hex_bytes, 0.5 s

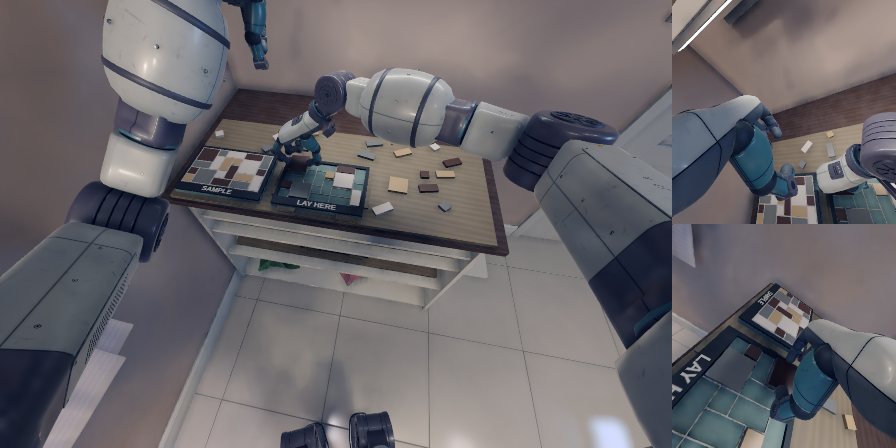R -112 559 589, 1 100 -1, -98 2 18, 30, tips 24 24 135, 24 93 138, 9 55 79. L -161 278 619, 0 100 0, 16 0 -99, 33, tips 23 -22 138, 24 -95 140, 9 -54 93. Base. Camera 613, 0 84 55, 100 0 0

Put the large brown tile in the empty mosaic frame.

7F885C829800800800E0D800800800800800800800800800800800800800800800B95800800800800800800800800800800800800
